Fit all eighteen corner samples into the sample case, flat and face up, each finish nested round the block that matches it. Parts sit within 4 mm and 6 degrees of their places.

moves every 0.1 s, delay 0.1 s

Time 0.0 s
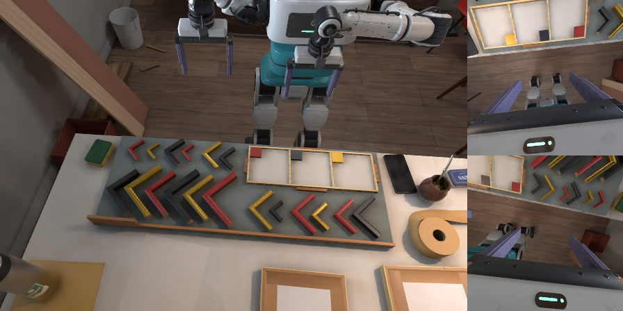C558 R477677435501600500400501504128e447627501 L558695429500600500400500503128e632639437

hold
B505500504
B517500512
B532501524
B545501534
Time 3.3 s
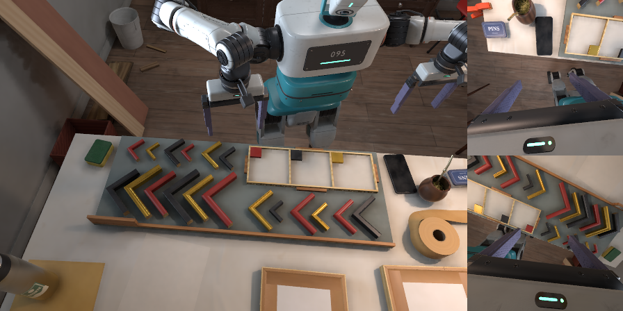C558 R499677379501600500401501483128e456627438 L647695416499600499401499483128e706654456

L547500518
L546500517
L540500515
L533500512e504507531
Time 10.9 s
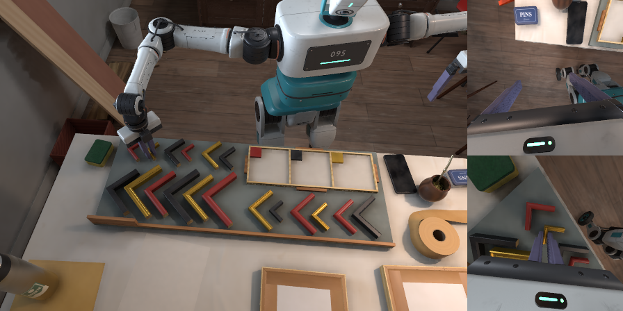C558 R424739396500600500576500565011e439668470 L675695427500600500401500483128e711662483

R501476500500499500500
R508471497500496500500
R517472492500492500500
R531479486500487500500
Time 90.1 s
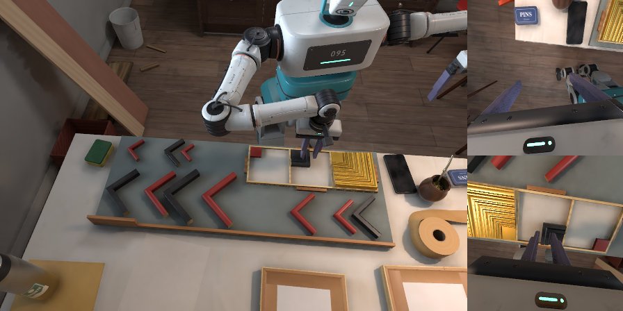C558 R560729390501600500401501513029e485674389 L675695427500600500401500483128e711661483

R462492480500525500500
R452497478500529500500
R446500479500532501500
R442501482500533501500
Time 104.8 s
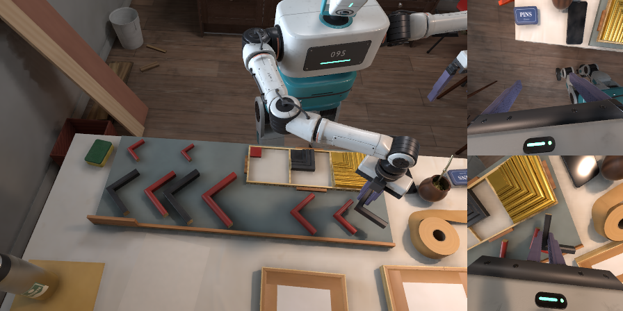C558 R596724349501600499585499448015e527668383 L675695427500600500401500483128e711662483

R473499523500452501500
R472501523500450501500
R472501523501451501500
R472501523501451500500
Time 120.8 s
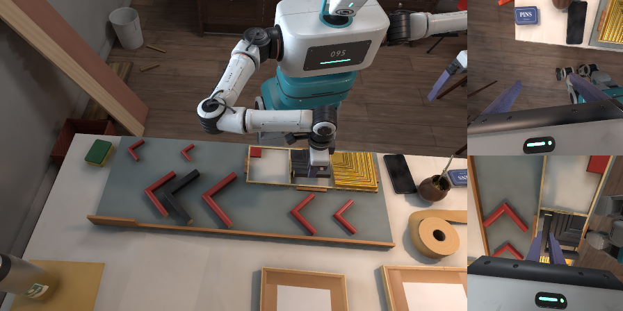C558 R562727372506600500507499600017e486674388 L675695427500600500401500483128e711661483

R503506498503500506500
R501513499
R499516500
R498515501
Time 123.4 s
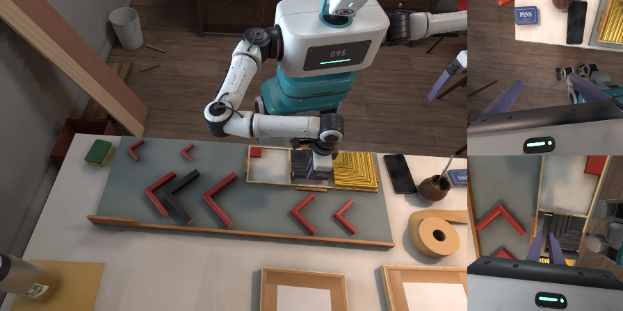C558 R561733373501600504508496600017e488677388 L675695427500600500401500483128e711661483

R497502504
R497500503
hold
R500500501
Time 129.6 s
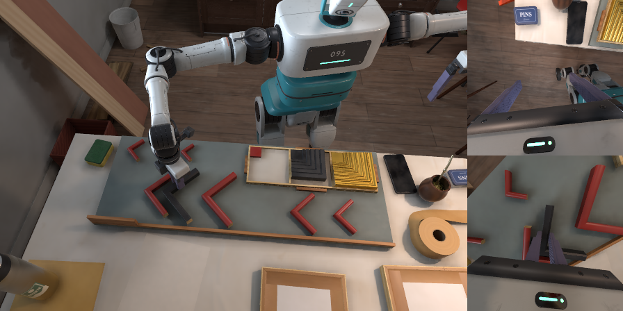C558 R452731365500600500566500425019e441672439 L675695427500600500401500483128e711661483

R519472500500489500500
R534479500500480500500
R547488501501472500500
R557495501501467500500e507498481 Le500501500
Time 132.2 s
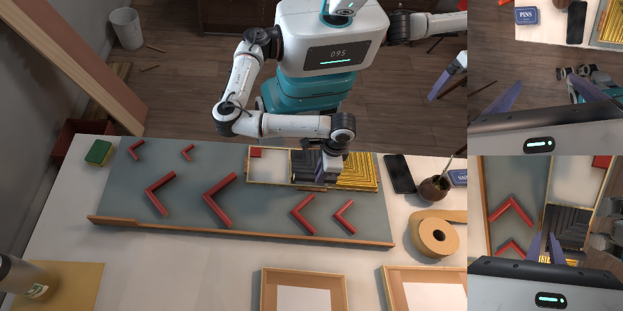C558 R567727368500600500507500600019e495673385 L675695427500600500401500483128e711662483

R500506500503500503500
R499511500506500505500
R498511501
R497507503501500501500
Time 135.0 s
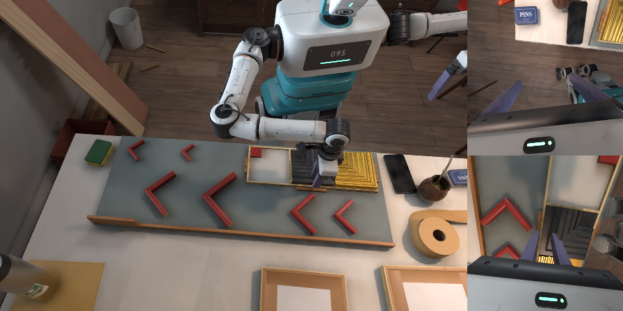C558 R565734368500600500508500600032e493676386 L675695427500600500401500483128e711662483

R499487500500501500500
R491483499500505500500
R479484498500511500500
R463488496500520500500
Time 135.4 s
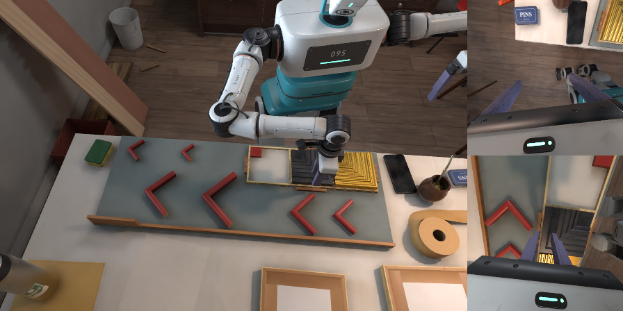C558 R563728368500600500513500599027e489673387 L675696427500600500401500483128e711662483

R448493496500528500500
R437497499501533500500
R433500502501536500500
R432500506500537500500
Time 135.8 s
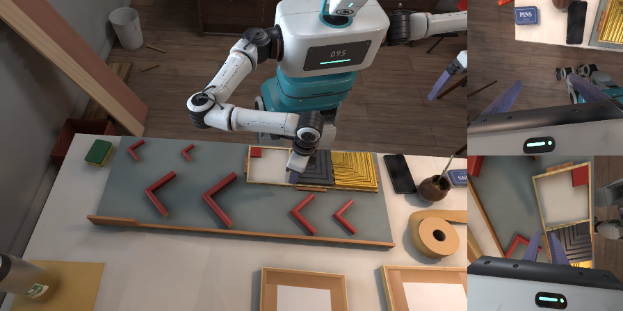C558 R539726367501600500555500584026e468673399 L675695427500600500401500483128e711662483

R432500511500537501500
R434500515501537501500
R435500517501537500500
R437500521500537500500
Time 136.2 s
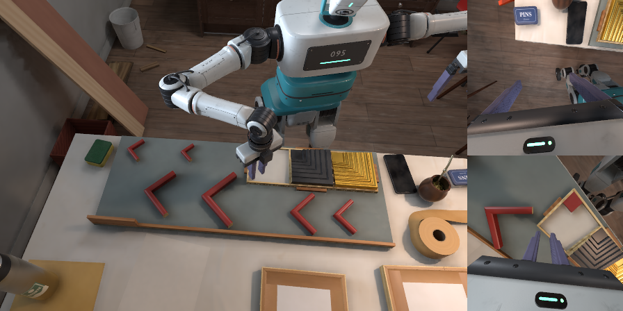C558 R509726372501600499591500541026e449673421 L675695427500600500401500483128e711662483

R439500525501537501500
R441500529501537501500
R444501531500537501500
R447501534500537500500e491495560
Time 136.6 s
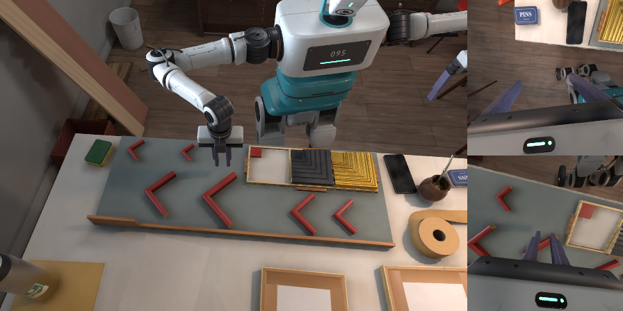C558 R482726383500600499599499484026e439670448 L675695427500600500401500483128e711662483

R450502535501536500500e496499558
R456505534501533500500
R464509531501529501500
R475510523501521501500
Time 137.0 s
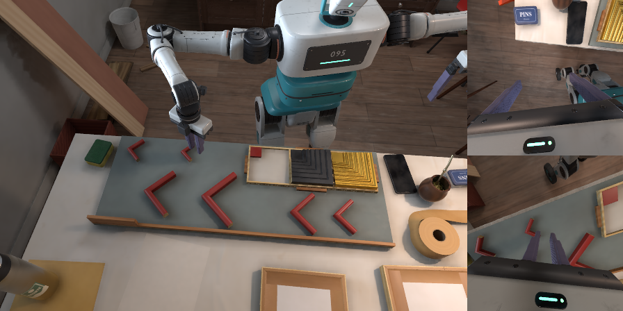C558 R462727398501600499577499436026e439669472 L675695427500600500401500483128e711662483

R485509514500513501500
R493505506500506500500
hold
R500500500
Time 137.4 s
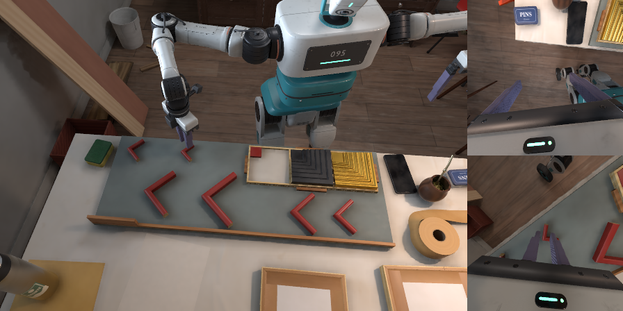C558 R456730403501600499565499424026e440668477 L675695427500600500401500483128e711662483

hold
hold
R501514500501500501500
R501526500
R500521499
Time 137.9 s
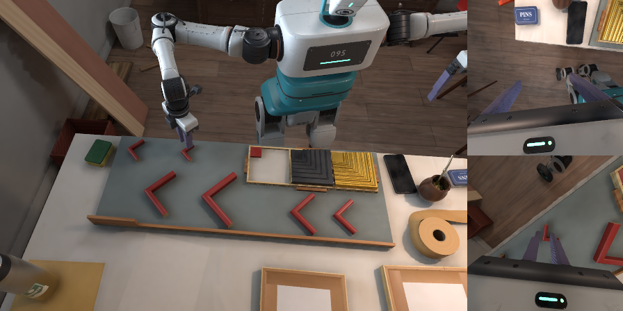C558 R456735404500600501565501424026e440668476 L675695427500600500401500483128e711662483

R500511500
hold
hold
hold
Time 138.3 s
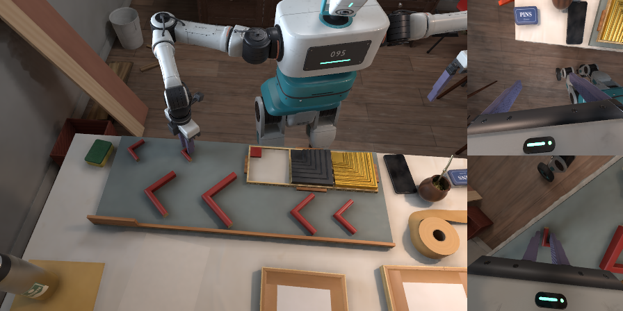C558 R456739404500600500565501424026e440667476 L675695427500600500401500483128e711662483

hold
R500500500500500500483
hold
hold
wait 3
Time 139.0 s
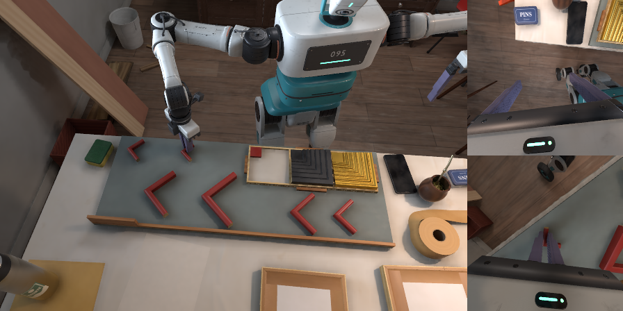C558 R456739403500600500565501424011e440667476 L675695427500600500401500483128e711662483

hold
R500500500500500500497
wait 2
R500488500e500503500
R501476499500499500500e500503499
R506471497500493500500e498504495
R514473495500485500500
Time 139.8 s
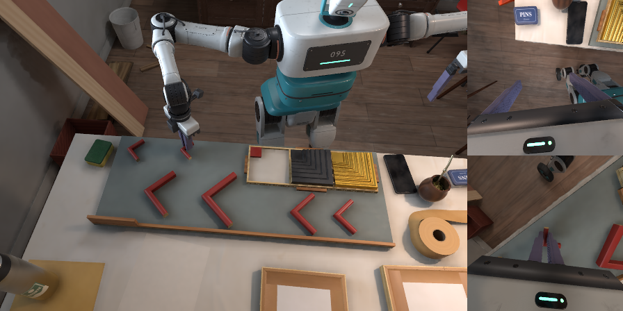C558 R457732403500600500566500425011e440669476 L675696427500600500401500483128e711662483

R524480491500474500500
R533490489501464500500
R540496487501456500500
R544499487501452500500e498504462
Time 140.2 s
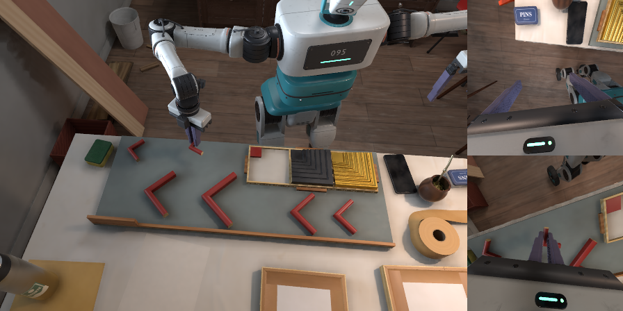C558 R469725399499600500592501462011e438669465 L675696427500600500402500483128e711661483

R546500489501451500500e500504460
R546500490500451499500e503503459
R546500491500451499500
R546501492500451499500
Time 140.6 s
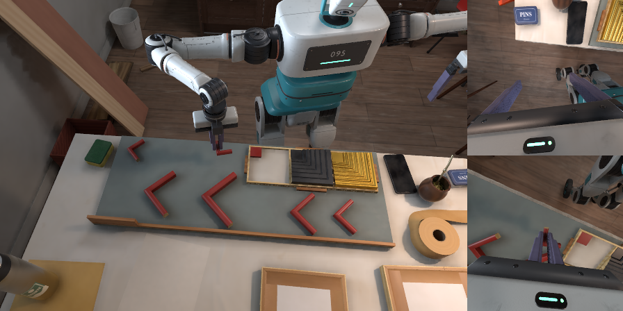C558 R489725394499600500593501536011e439671446 L675695427500600500401500483128e711662483

R546502493501451499500
R544502495501451499500
R540505497500455499500e515502461
R535509498500462499500e515501468
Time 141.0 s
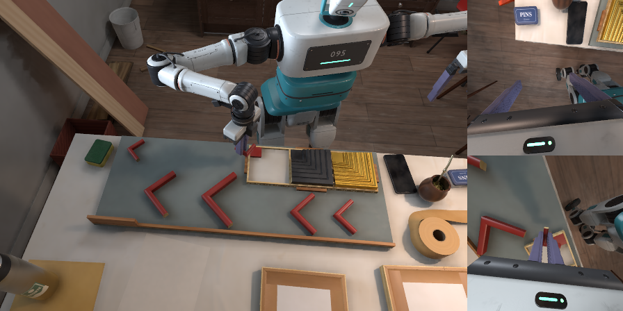C558 R509726392499600501544500590011e446672426 L675695427500600500401500483128e711662483

R525510498500473499500e512502478
R516509499500483499500
R507505500500492499500
R502502501
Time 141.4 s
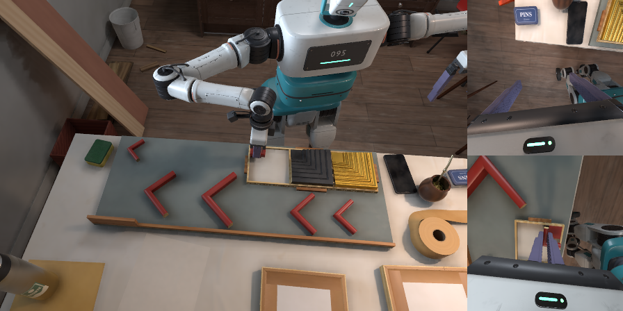C558 R518730391500600501508499600011e450673419 L675695427500600500401500483128e711662483

hold
R500500500
hold
hold
R500509499
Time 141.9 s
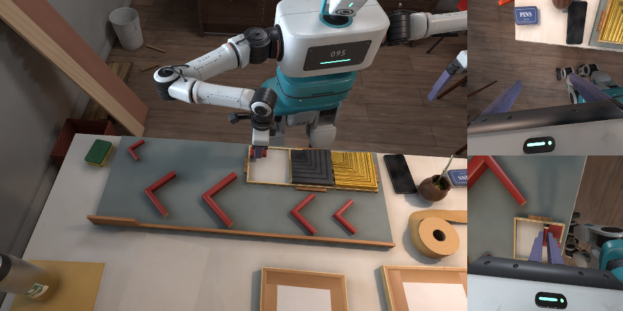C558 R519730391500600501508499600011e450673419 L675695427500600500401500483128e711662483

R501518499501500499500
R500518500
R499512501
R498506503
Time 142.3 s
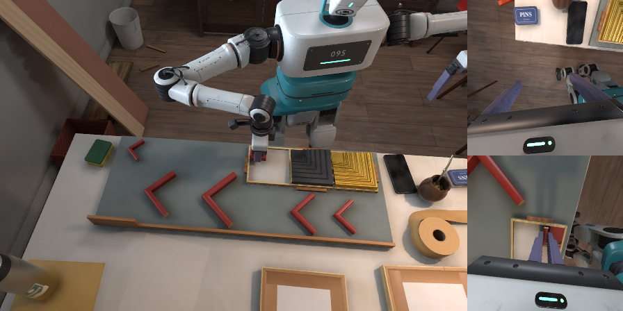C558 R518737391501600502508498600011e449675420 L675695427500600500401500483128e711662483

R497502504
hold
R499500501
hold
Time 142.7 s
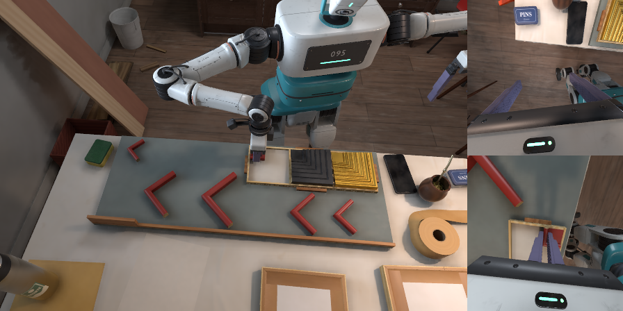C558 R518737392501600501508499600011e448675421 L675695427500600500401500483128e711662483

hold
R500500501500499501513
hold
R499501501501500500500
hold
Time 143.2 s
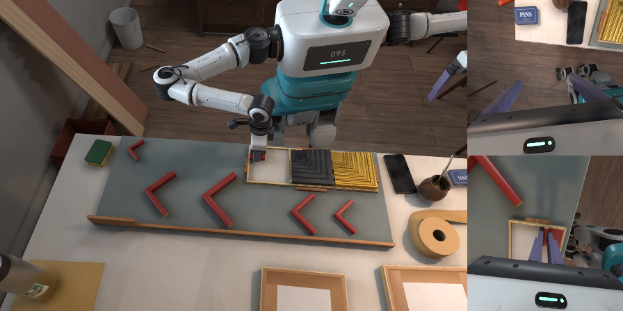C558 R518737392501600501508499600011e448675421 L675695427500600500401500483128e711662483

hold
hold
R500500500
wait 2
R500491500500500500503
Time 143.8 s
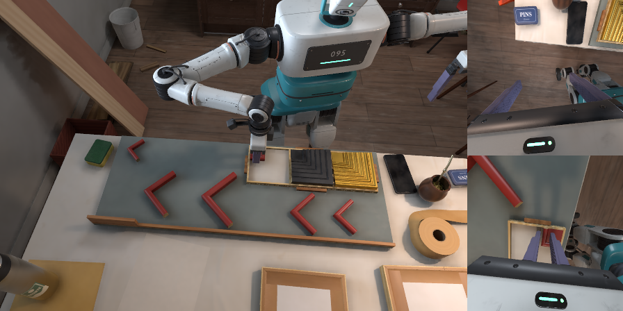C558 R517737393500600502508498600024e448675421 L675695427500600500401500483128e711662483

R499481500
R492477500499502500500
R482478501500504500500
R467484502500506500500
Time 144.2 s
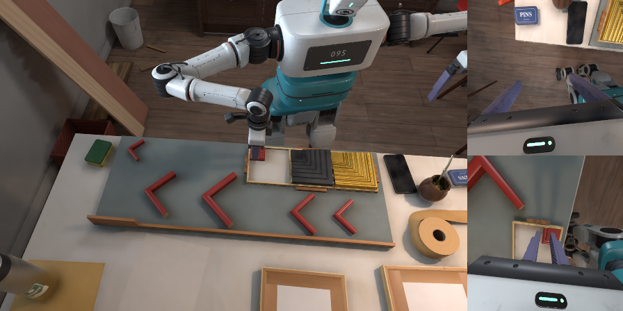C558 R514728393501600501511498599027e447673425 L675695427500600500401500483128e711662483

R454491502500509500500
R446497503500511500500
R441499503500512501500
R439499503500512501500
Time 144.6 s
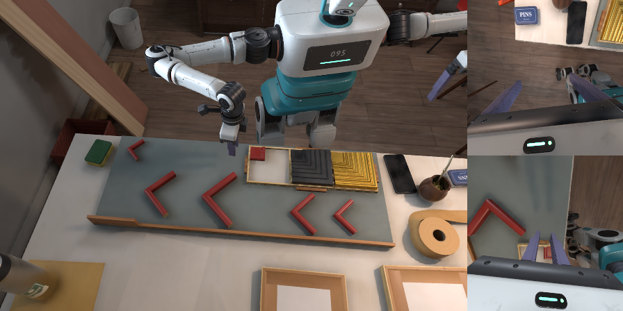C558 R491726394501600501526499596027e439670447 L675695427500600500401500483128e711662483

R439500503500512501500e495499544
R439500503500513501500
R439500503500513501500
R439500503500512501500
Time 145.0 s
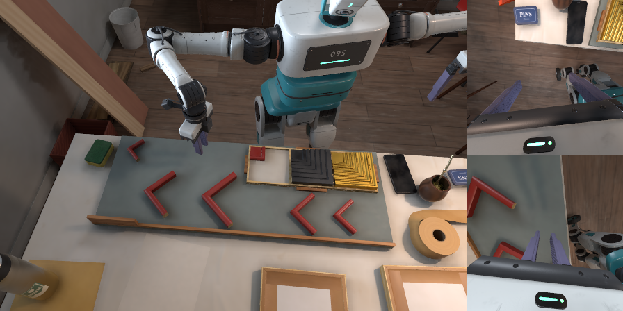C558 R464726395501600501544499590027e438669465 L675695427500600500401500483128e711662483

R440500503500512501500e501501518
R439500503500512502500
R439500502500513502500
R439501503500513501500
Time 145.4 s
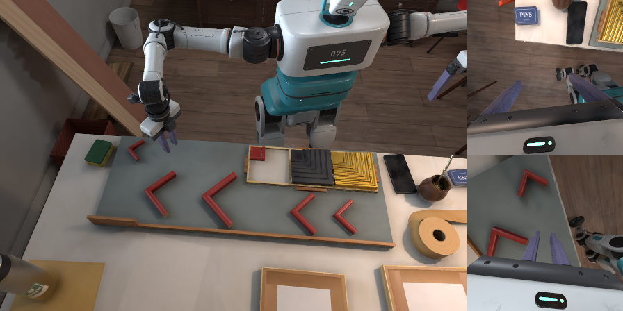C558 R437725396501600501561499580027e439669470 L675695427500600500401500483128e711661483

R440502502499512501500
R445505501499511502500e499502493
R452508501500509502500
R466510500500507501500
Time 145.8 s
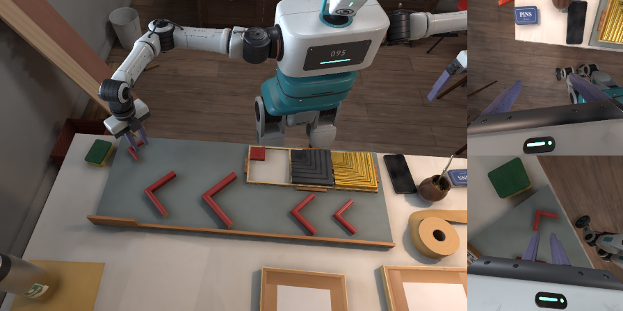C558 R413727398501600500573499568027e438669468 L675695427500600500401500483128e711662483

R479510499500505501500
R490505499
hold
hold
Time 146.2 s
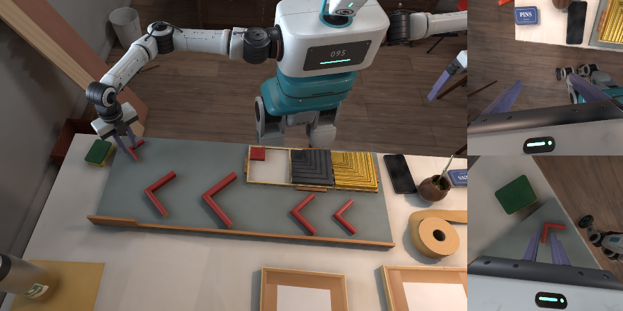C558 R407730398501600500576500565027e438669466 L675695427500600500401500483128e711662483

hold
hold
R500514499
R500526499
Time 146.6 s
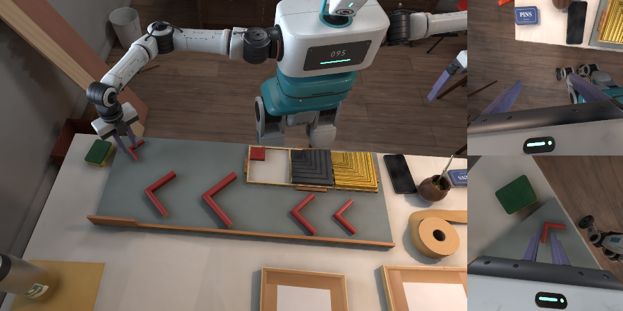C558 R407732398500600500576500565027e438669466 L675695427500600500401500483128e711662483

R500521499
R500510499
R500504500
hold
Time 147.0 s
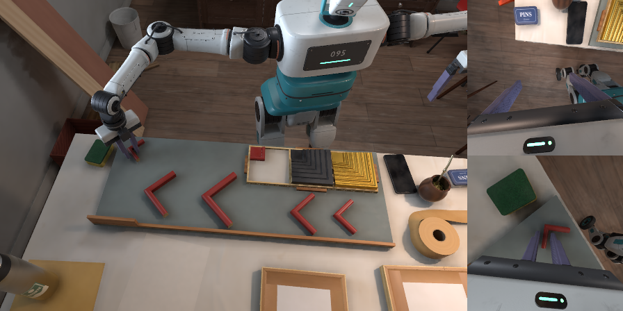C558 R407738397500600500576500565027e438669466 L675695427500600500401500483128e711662483

hold
hold
R501500500500500501482
hold
R500499500
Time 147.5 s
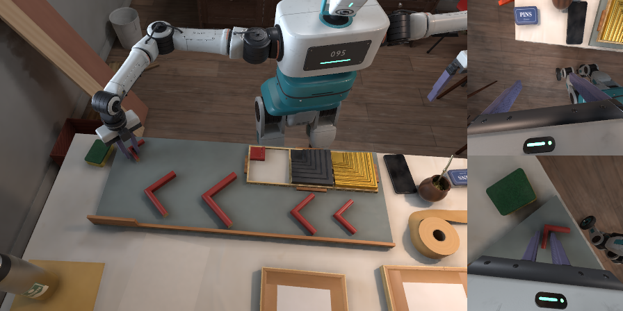C558 R407739397499600500576501565027e438669466 L675695427500600500401500483128e711662483

hold
hold
hold
hold
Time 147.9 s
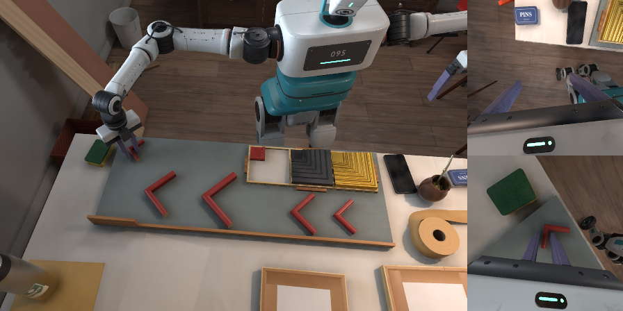C558 R407738397499600500576501565013e438669466 L675695427500600500401500483128e711662483

hold
hold
R500500500500500500497
R500500500500500500497
R500500500500500500497
R500500500500500500497
R500500500500500500497
R500500500500500500505
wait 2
R500488500
R502476500500499500500
R510471498500495500500e500502501
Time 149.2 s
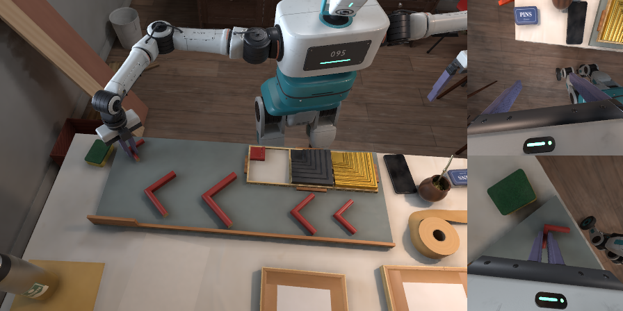C558 R407735397499600500576501565012e438668466 L675695427500600500401500483128e711662483

R520473495500489500500
R536480491500480500500
R551489488501472499500
R562496487501467499500
